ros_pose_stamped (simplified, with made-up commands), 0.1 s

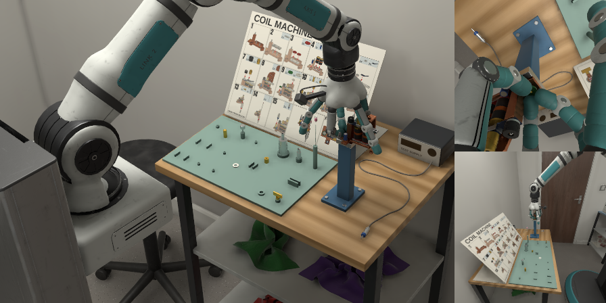R 669 -104 186, 1 -6 -100, 99 17 0, 8, tips 0 -12 132, 90 -29 145, 8 10 133, -6 10 132, -100 -33 140. Base. Camera -444 -944 1162, 54 60 -59, 71 -70 -6
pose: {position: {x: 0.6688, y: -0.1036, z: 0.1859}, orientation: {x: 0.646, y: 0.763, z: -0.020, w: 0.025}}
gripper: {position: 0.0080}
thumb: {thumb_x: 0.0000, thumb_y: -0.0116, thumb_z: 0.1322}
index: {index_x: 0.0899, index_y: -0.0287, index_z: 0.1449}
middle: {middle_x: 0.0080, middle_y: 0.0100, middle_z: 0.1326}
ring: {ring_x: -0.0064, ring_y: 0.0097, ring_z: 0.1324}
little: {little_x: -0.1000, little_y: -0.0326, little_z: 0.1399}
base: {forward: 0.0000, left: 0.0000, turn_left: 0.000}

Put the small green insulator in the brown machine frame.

pose: {position: {x: 0.6679, y: -0.1034, z: 0.1838}, orientation: {x: 0.646, y: 0.763, z: -0.020, w: 0.025}}
gripper: {position: 0.0000}
thumb: {thumb_x: 0.0000, thumb_y: -0.0088, thumb_z: 0.1303}
index: {index_x: 0.0889, index_y: -0.0287, index_z: 0.1449}
middle: {middle_x: 0.0040, middle_y: 0.0070, middle_z: 0.1296}
ring: {ring_x: -0.0041, ring_y: 0.0062, ring_z: 0.1296}
little: {little_x: -0.0998, little_y: -0.0325, little_z: 0.1403}
base: {forward: -0.0001, left: 0.0002, turn_left: 0.000}
